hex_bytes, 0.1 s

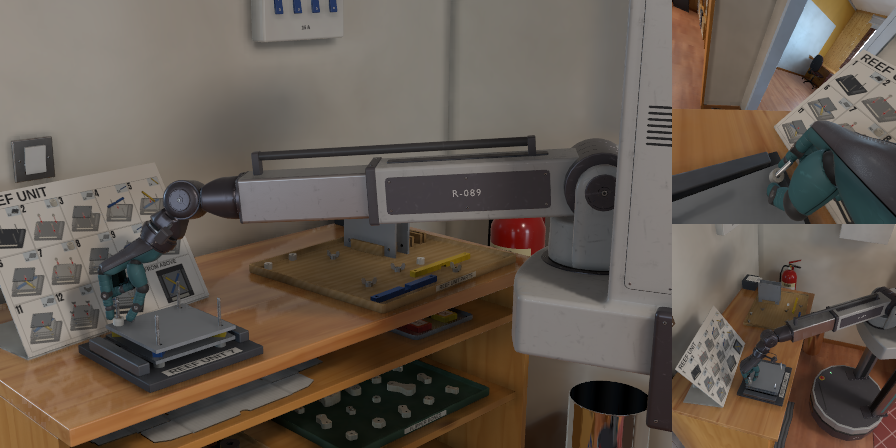R -377 551 1500, -4 99 -15, -99 -3 12, 5, tips 16 29 122, 16 64 123, 7 33 70, -7 28 65, -16 31 57. Base. Camera 627, 0 25 97, 100 1 0

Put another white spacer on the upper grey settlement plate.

7EF7E07217FF7FD80EF3E7F680F8038008008008007FF81A8017FF81C800800800800800800
